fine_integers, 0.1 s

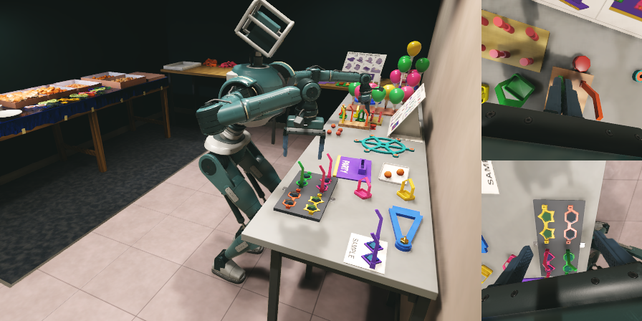R 356 -386 920, 0 0 -100, -97 -24 0, 100. L 468 660 786, 25 1 -97, 5 -100 0, 5. Base. Camera 594 -1356 1349, -39 82 -42, 90 43 1
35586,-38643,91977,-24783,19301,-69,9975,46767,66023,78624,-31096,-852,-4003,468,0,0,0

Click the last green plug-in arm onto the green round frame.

35585,-38643,91978,-24781,19287,-66,9975,46768,66023,80374,-31103,-856,-3998,0,-3,-2,0
